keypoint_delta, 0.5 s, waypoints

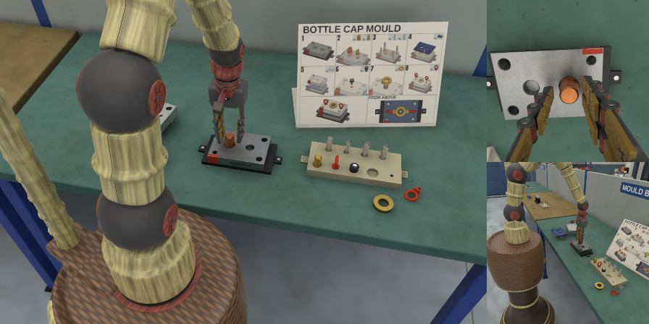R -52 869 878, -1 100 0, -98 -1 22, 39. Base. Camera 1807, -1 75 67, 100 2 0

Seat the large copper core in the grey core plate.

R500500500462499509538500491 B500500500
